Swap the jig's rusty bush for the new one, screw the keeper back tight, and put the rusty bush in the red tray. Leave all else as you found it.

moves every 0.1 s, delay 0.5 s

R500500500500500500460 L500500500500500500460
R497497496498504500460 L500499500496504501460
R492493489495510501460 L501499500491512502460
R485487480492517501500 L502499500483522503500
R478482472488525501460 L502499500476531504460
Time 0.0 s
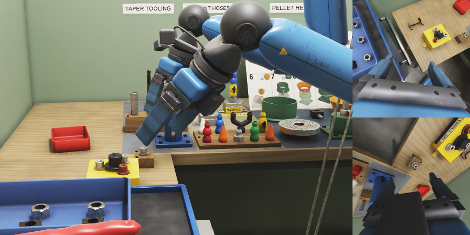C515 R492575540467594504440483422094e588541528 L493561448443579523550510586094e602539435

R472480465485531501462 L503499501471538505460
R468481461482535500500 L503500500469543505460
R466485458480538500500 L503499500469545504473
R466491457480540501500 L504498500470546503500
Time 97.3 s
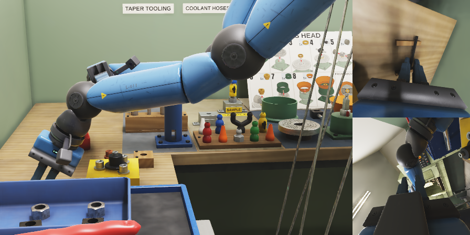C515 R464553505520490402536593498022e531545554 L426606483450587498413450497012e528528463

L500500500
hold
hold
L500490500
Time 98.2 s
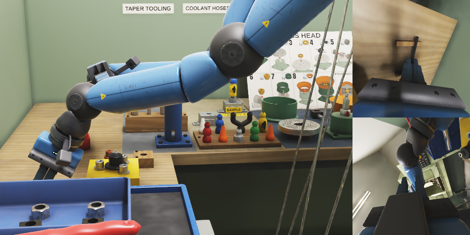C515 R464553505520490402536593498022e531545554 L426606483450587498413450497005e527527463

L521461503511516499500
L528470505515523499500
L533476505518525501500
L534479505519525504500
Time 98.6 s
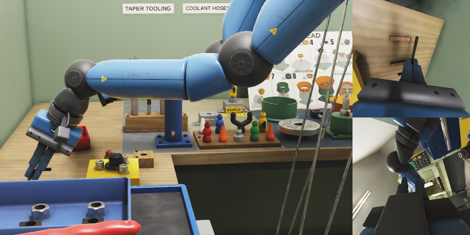C515 R464553505520490402536593498022e531545554 L426592483450587499413450497005e532531461

L534480506520525506500
L534479506521524508500
L534478505521522511500
L534478504521521513500
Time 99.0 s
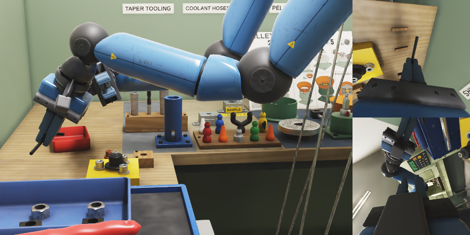C515 R464553505520490402536593498022e531545554 L435575485454586523413451509005e539538455

L533478503522519515500
R501499499 L533477503523517516500
R502499493 L532478502522514516500
R503498486 L528480501520511515500
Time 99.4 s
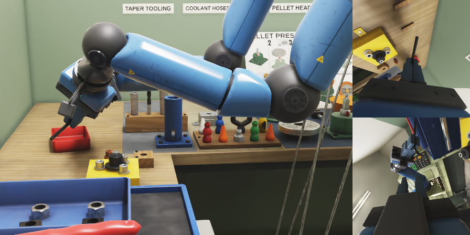C515 R464553505520490402536593498022e531545554 L450565487463570561424439523005e549544447

R504498482 L521485500516507511500
R505498481 L514490500511504507500
R504498483 L507495500505502504500
R503498487
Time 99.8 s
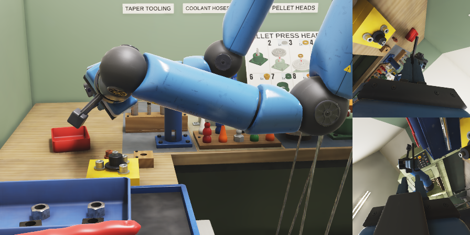C515 R464553505520490402536593498022e531545554 L465555489473538588447418519005e559548443

R502499492
hold
hold
hold
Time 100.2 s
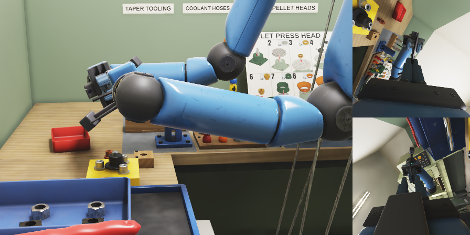C515 R465552497520490402536593498022e533546552 L475548489479511597463407503005e566549442

R502498493499499500500
R503497486
R503497483
R504498484
